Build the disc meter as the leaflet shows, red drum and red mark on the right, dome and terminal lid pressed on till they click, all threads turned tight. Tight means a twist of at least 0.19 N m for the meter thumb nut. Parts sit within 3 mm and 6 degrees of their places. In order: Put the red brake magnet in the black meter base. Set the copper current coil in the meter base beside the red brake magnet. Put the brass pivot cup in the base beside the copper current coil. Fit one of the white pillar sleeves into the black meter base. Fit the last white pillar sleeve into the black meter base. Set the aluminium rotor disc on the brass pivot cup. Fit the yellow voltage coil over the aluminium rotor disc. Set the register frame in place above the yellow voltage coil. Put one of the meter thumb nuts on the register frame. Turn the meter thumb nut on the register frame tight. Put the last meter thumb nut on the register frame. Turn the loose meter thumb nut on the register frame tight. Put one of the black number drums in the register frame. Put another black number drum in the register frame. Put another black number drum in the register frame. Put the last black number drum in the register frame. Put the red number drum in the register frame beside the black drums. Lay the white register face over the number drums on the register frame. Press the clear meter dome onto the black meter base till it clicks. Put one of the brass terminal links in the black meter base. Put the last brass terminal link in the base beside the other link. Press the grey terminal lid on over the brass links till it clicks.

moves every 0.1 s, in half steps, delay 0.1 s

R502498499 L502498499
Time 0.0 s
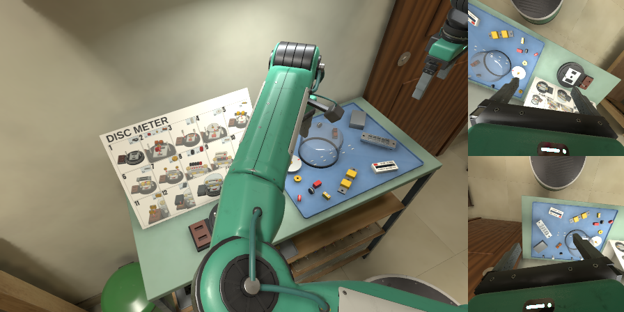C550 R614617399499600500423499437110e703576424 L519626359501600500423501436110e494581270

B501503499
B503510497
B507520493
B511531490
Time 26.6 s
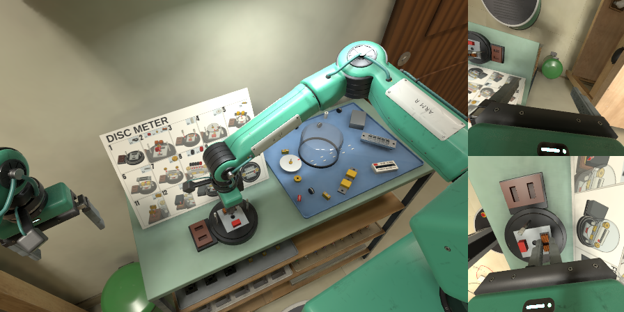C550 R481680351499600500459500591013e562594386 L410626306501600500413501452110e404597217

hold
R504498499
R504494499
R503478500
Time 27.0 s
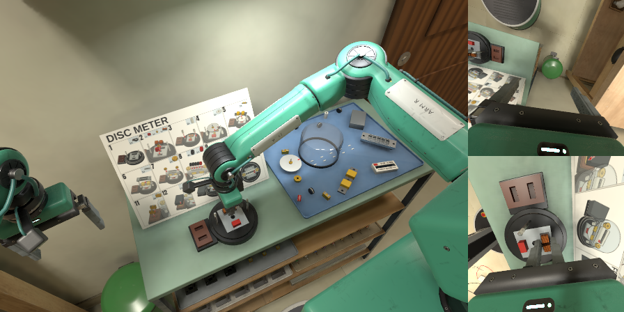C550 R481680351499600500459500591019e562594386 L410626306502600500413501452110e404597217

R503458500
R511434506500496500500e516462500
R522420516500490500505
R540434534500480500500
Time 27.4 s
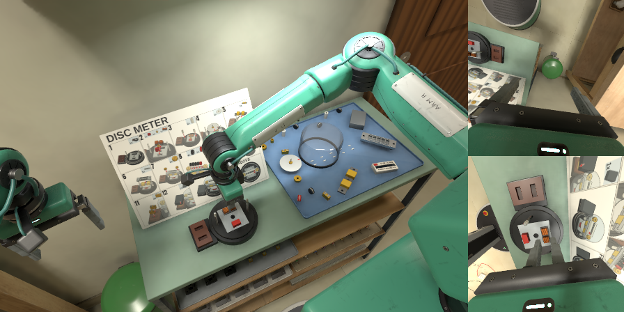C550 R482670353499600500457500590019e564589386 L409626306502600500413501452110e404597217

R560462548500470500500
R570476559500464500500
R570480559500464500500
R568482557500466500500
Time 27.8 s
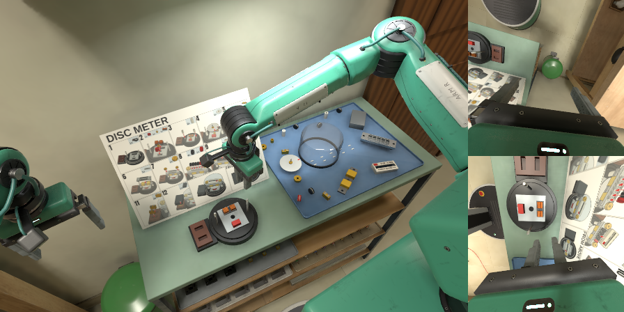C550 R494662363499600500438499578024e579584391 L410626306501600500412501452110e404597217

R567482556502466499500
R567482556500464497500e573498514
R568482557499464498500e573498511
R567482559500464500500
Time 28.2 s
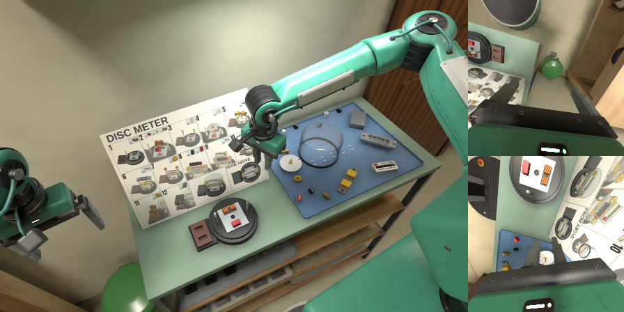C550 R508658376499600500419499559024e596584396 L410626306502600500413501452110e404597217

R564482558500466500500
R554482562500466500500
R541482565500464500500
R528482569502464499500
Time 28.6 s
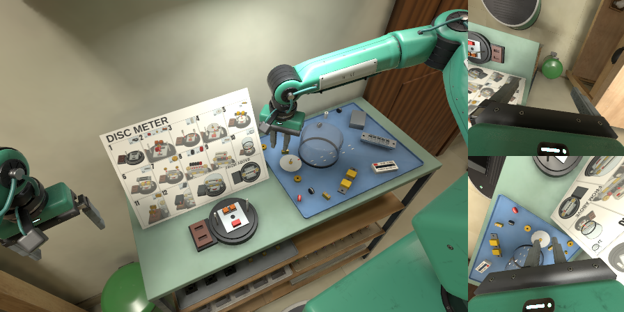C550 R520655389499600500407499536024e612585397 L410626306501600500413501452110e404597217

R518482572502464499500
R503482577500466500500
R493486580500466500500e483504502
R484496583500464500500
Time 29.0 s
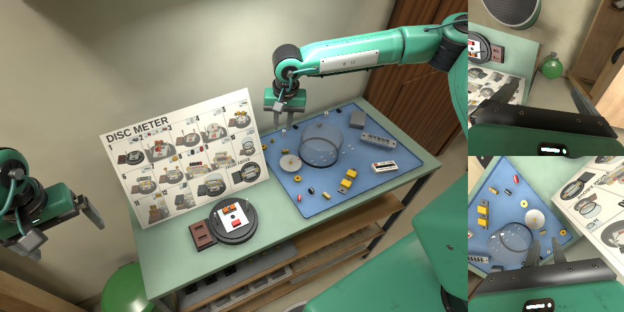C550 R523651405499600500401499511024e617587397 L410626306501600500413501452110e404597217

R480512581501464502500
R484546567501472502500
R490576549503480500500
R495592525503488500500
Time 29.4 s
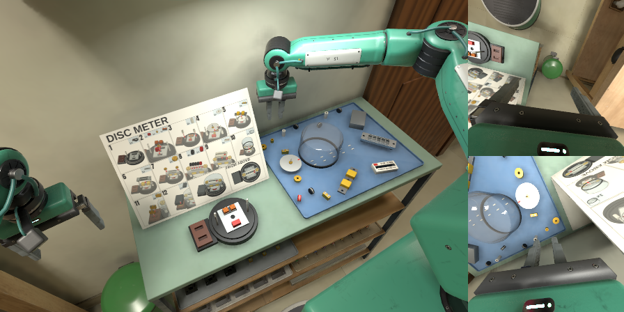C550 R519657421499600499401499488024e611592398 L410626306501600500413501452110e404597217

R499596508
R502578499e490536504
R503554497e489522502
R503524497
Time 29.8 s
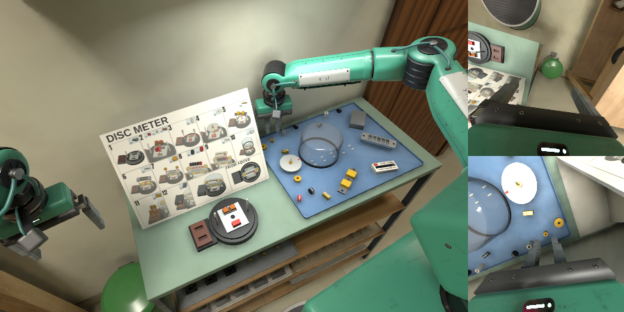C550 R518675423499600500401499484024e608601400 L410626306501600500413501452110e404597217

hold
R502498499
hold
hold
R503504500
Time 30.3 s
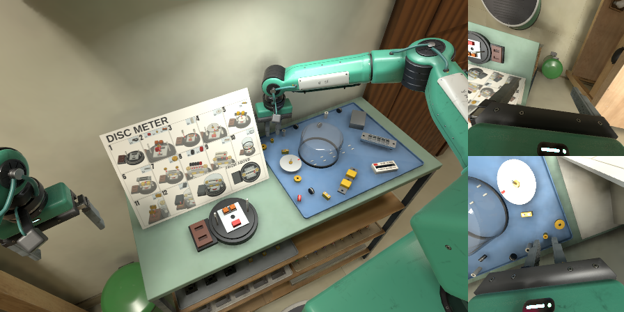C550 R518677423499600501401499484024e607602400 L410626306501600500413501452110e404597217

R503510500
R506514500
R506514500
R504518499
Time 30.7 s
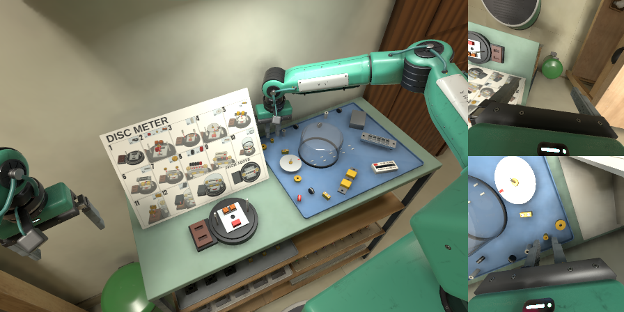C550 R518680424499600501401499484024e607603400 L410626306502600500413501452110e404597217

R502520499
R502522499
R503520500
R503514500
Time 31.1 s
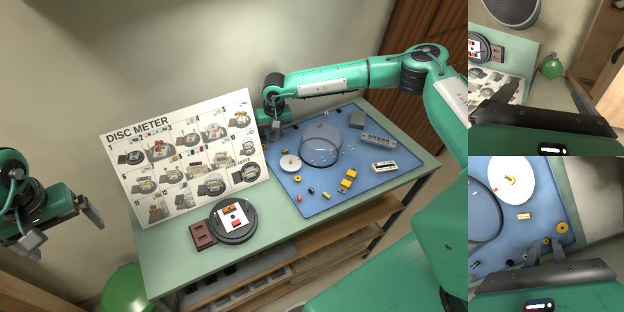C550 R518685424499600501401499484024e607605400 L410626306502600500413501452110e404597217

R502506499
hold
hold
R504498499498500501476
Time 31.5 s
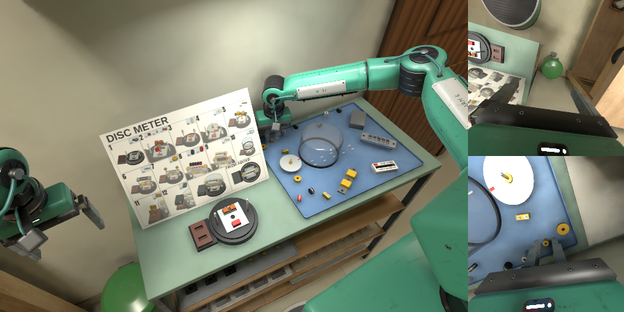C550 R518686424499600501401499484024e606607400 L410626306502600500413501452110e404597217

hold
hold
hold
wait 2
R502478499
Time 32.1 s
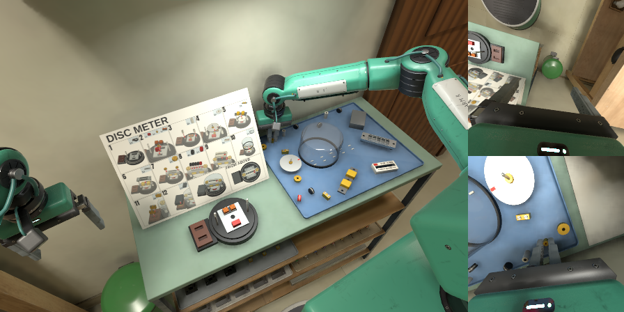C550 R518686424499600500401499484011e607607400 L410626306502600500413501452110e404597217

R502456499
R503426500
R503404497
R505392488
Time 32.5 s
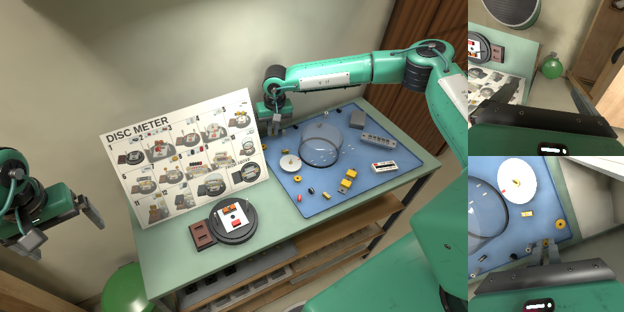C550 R518675424498600500401498484011e608603400 L410626306502600500413501452110e404597217

R509398471502498499500e515446493
R517424440499494498500e520454493
R523452414499492498500e529468494
R526480398500492500500e527480495
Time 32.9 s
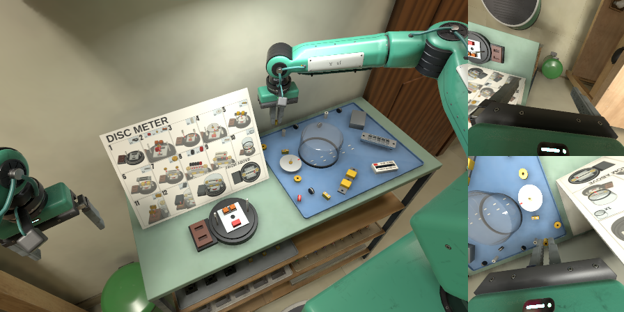C550 R520656414499600500402499482011e612592399 L410626306502600500413501452110e404597217

R519496394500492500500
R501506391497490500500
R480508395497490500500
R457510402499490498500 L502498499
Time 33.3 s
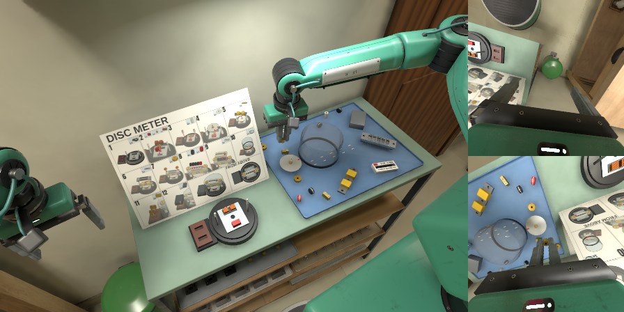C550 R522656392499600500403499475011e616589398 L410626306501600500413501452110e404597217

R441508408500490500500
R432506413498490501500e410498494
R431506417498492501500e404496488
R429506421500492500500e407498485
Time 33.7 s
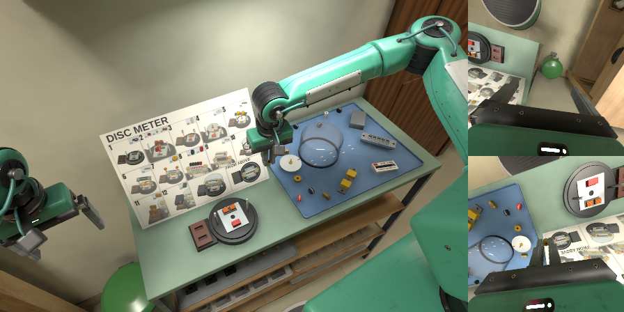C550 R509657373499600500405499468011e601588397 L409626306502600500413501452110e404597217

R428506420501490502500e402504479
R429508421500490503500e408508477
R432514424498492501500e410512472
R444528435498494501500e421518473
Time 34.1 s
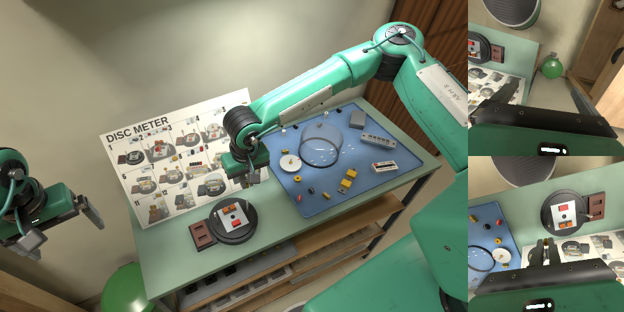C550 R493660356499600500407499462011e580588393 L410626306501600500413501452110e404597217

R457544450501494502500
R474554467
R486558481
R496554490498498501500
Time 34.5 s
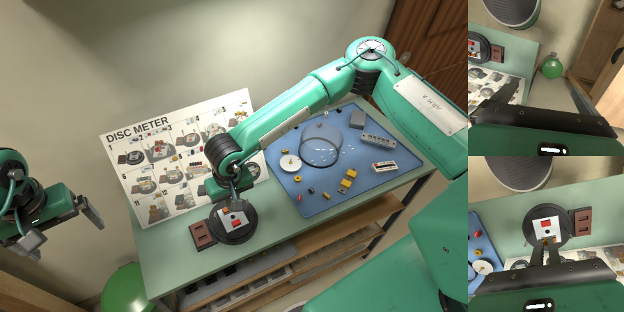C550 R484670346499600500409499459011e566592388 L410626306502600500413501452110e404597217

R500544497
R502524499
hold
hold
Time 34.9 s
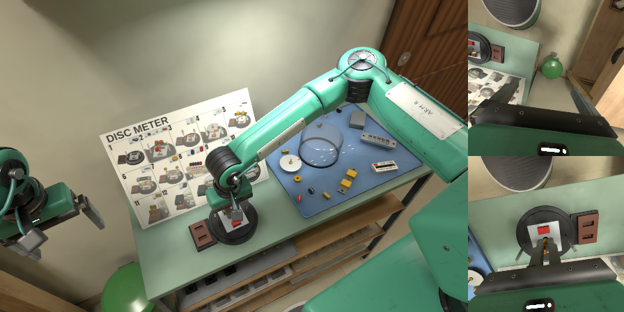C550 R483678346499600500409499458011e564598388 L410626306501600500413501452110e404597217

hold
R503502500
R504506502
R506506500
R504506499
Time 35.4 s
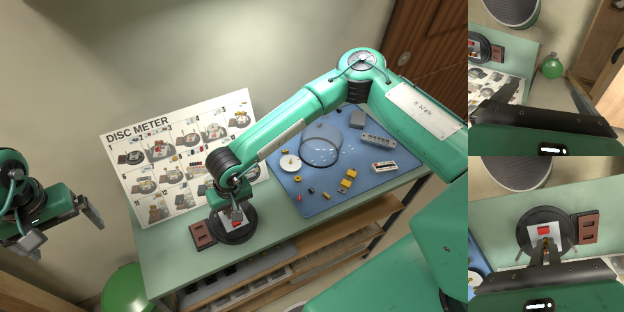C550 R483678346499600500409499458011e564599388 L410626306502600500413501452110e404597217

R503506497
R502506499
R502506499
R503508497
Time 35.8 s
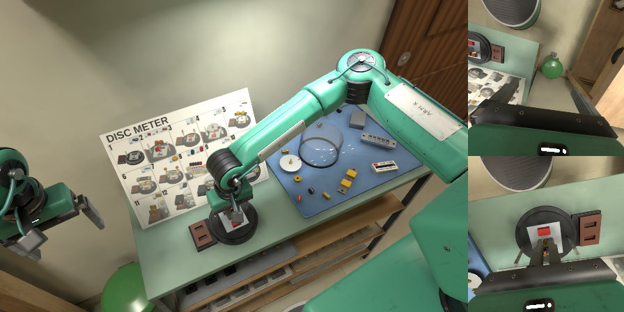C550 R483680346499600500409499458011e564599388 L410626306501600500413501452110e404597217

hold
hold
R503500500500500500510
R503500500500500500506
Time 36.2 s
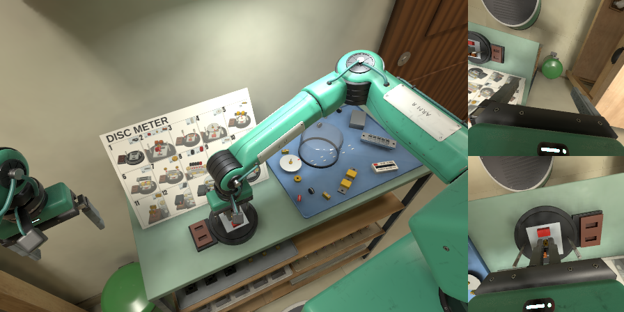C550 R483681346499600500409499458011e564600388 L410626306502600500413501452110e404597217

hold
hold
R502494499
R502476499
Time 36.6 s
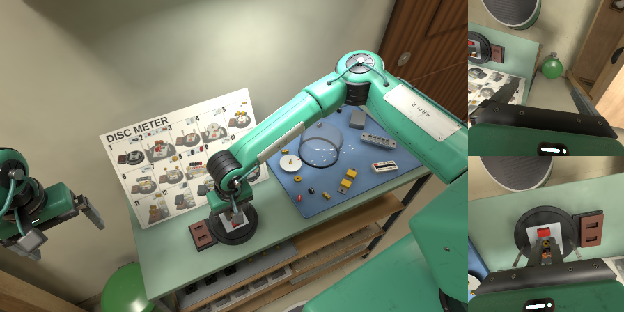C550 R483681346499600500409499458017e563600388 L410626306502600500413501452110e404597217

R503454500
R506424500
R512408508500502500508
R536428535
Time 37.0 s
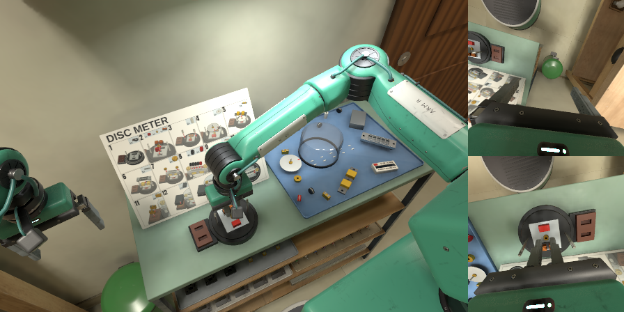C550 R484672346499600500409499458017e565595388 L410626306502600500413501452110e404597217

R562468562e572480528
R577496579e587494533
R579508582e590506530
R580514579e592510526
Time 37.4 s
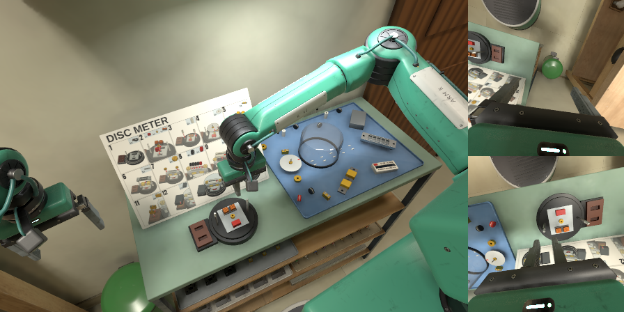C550 R494663357499600500409499459025e580590393 L410626306502600500413501452110e404597217

R578514578
R577512579
R578514581
R572514586
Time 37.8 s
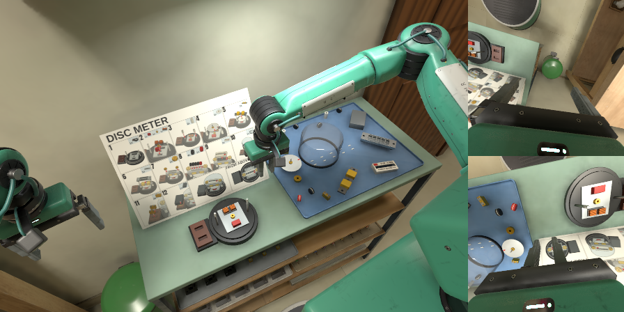C550 R511666375499600500409499459025e600592398 L410626306502600500413501452110e404597217

R564514592
R553516597e554514501
R540518601e537512500
R527520604
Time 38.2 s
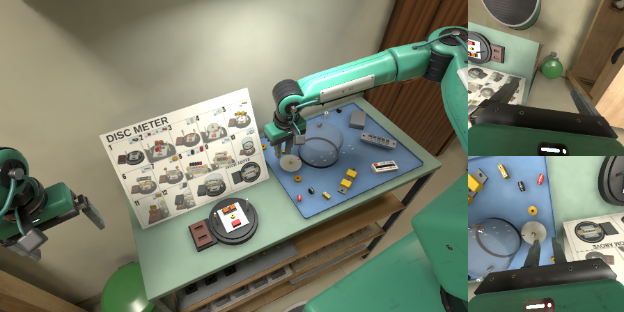C550 R524669395499600500409499459025e616596399 L410626306501600500413501452110e404597217

R518522609
R512520609
R508518604
R506514583
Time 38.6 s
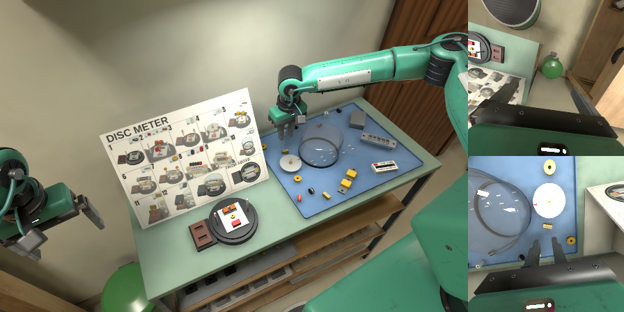C550 R528674418499600500409499459025e619600399 L410626306501600500413501452110e404597217

R503510556
R502504527
hold
hold
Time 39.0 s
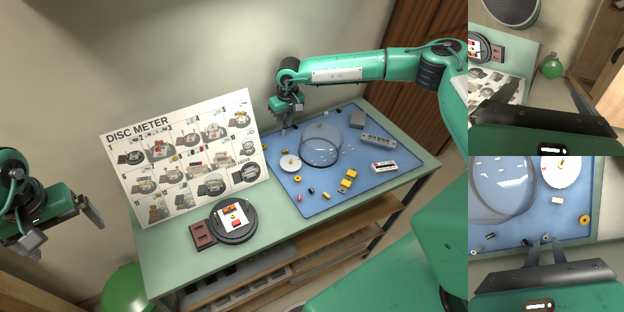C550 R529677431499600500409499459025e616603400 L410626306501600500413501452110e404597217

hold
R502504499
R502510499
R503514497
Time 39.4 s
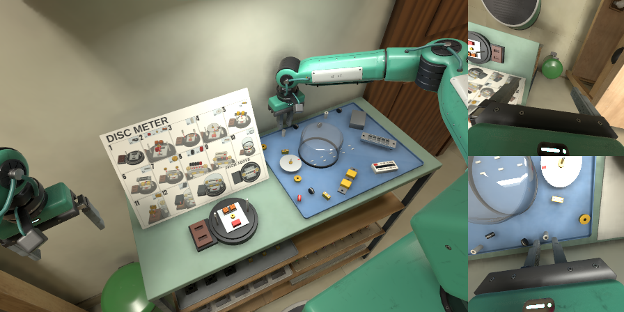C550 R529677431499600500409499459025e616603400 L410626306501600500413501452110e404597217

R503514497
R504516499
R503520500
R502522499e490506501
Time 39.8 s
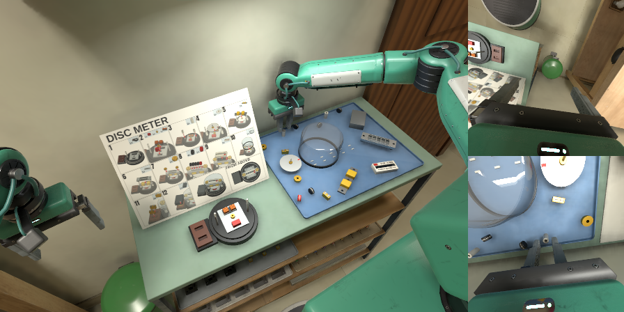C550 R529681431499600500409499459025e616605400 L410626306501600500413501452110e404597217

R502520499
R502512499
R502506499
R502502499
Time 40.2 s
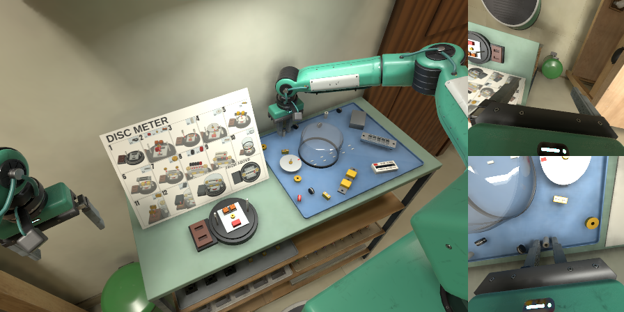C550 R529685431499600500409499459025e615606400 L410626306502600500413501452110e404597217

R503500500500502500475
hold
R503498497500500500500
hold
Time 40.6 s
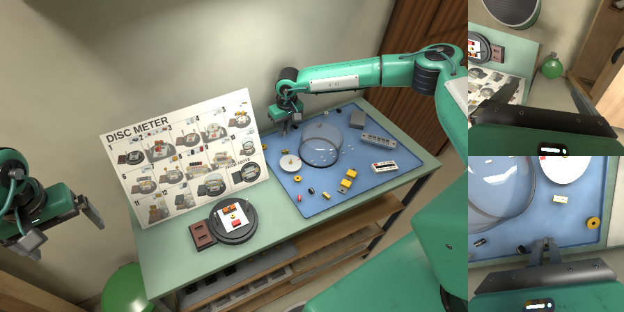C550 R529685431499600500408499460012e615606400 L410626306502600500413501452110e404597217

hold
hold
R502478499
R501458492
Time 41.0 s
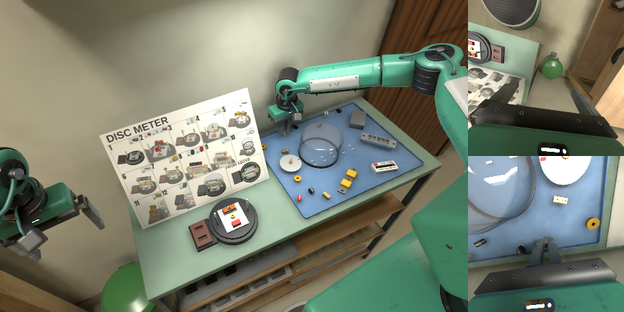C550 R529685431499600500409500460011e615606400 L410626306502600500413501452110e404597217

R500452457
R498456422
R497460402
R493462395
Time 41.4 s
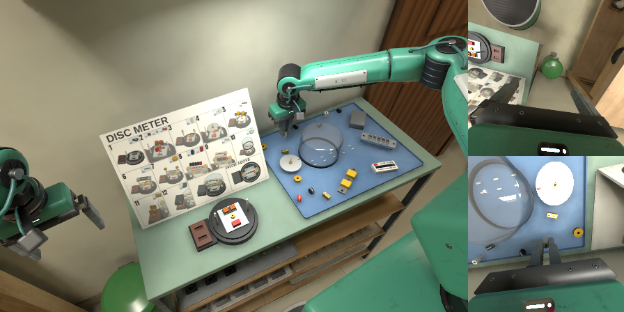C550 R529676420499600501409499460011e618601400 L410626306502600500413501452110e404597217

R489466393e495472497
R483466395
R473468399
R460470402
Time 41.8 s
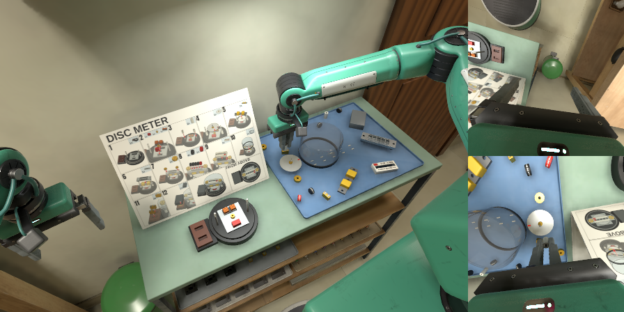C550 R525669398499600501409500460011e618595399 L410626306502600500413501452110e404597217

R445474410
R435478416
R429480419498498501500e413484491
R426480424e409484487
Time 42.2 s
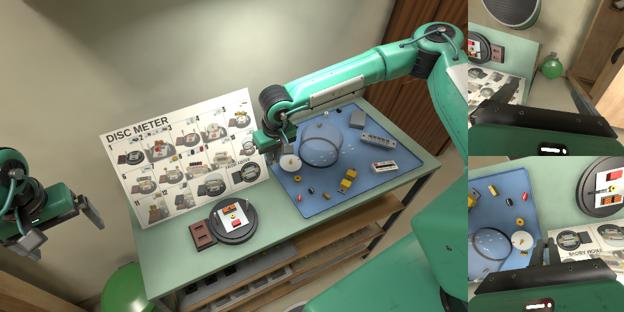C550 R512664379499600500409500459011e605592398 L410626306501600500413501452110e404597217

R424480425e408488482
R424480425e405490476
R424480425
R424480425
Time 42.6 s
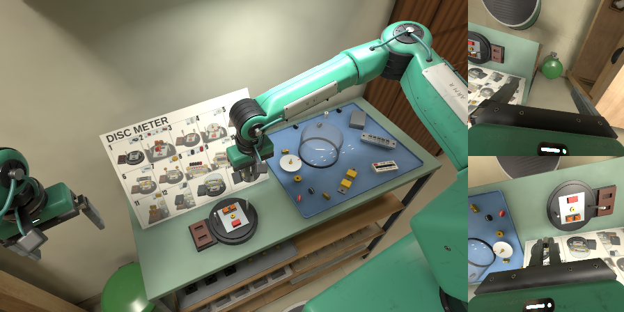C550 R496660362499600500409499459011e585588394 L410626306501600500413501452110e404597217

R424480425
R424482425
R432492431
R444506442
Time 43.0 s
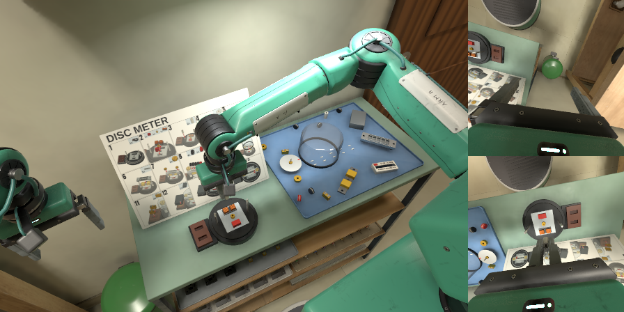C550 R479656347499600499409499459011e566587387 L410626306501600500413501452110e404597217

R468522467
R488532486e477514488
R500524497
R503508500
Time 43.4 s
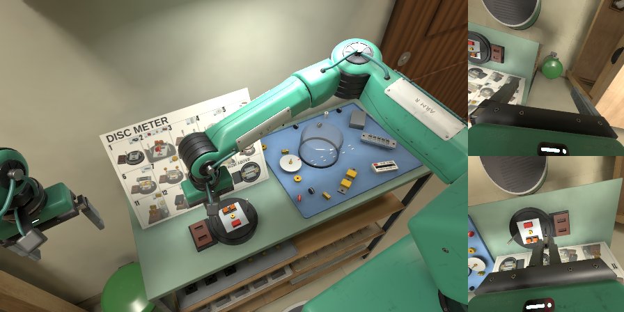C550 R472661340499600500409499459011e556589381 L410626306501600500413501452110e404597217

hold
hold
R504502499
R504504499
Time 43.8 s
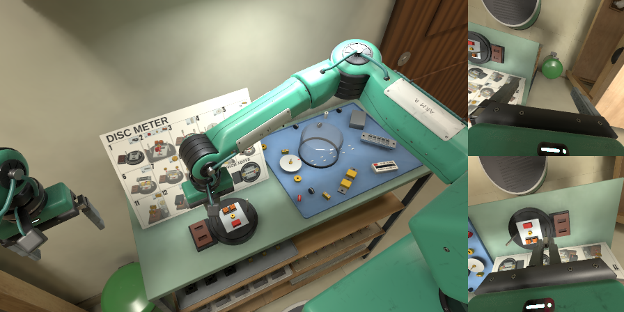C550 R472662340499600499409499459011e556590381 L410626306501600500413501452110e404597217

R503506500
R503506500
R503506500
R503504500
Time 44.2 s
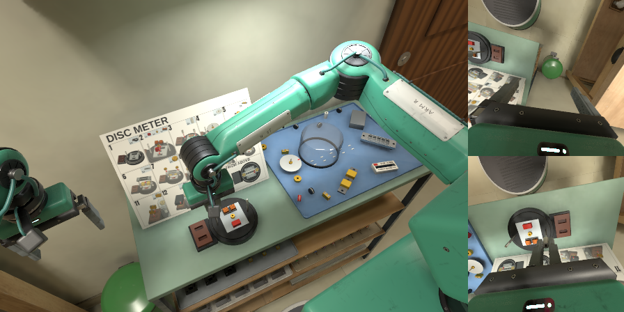C550 R473663341499600499409499459011e556591382 L410626306502600500413501452110e404597217

R503506500
R503510500
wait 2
R503504500
R503498500
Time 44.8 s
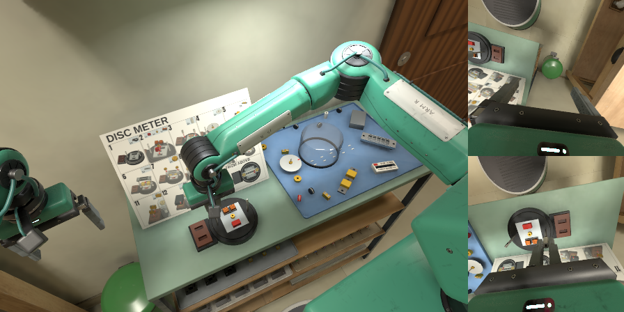C550 R473664341499600500409498459011e556591382 L410626306501600500413501452110e404597217

R503490500
R503486500
R503488497
hold
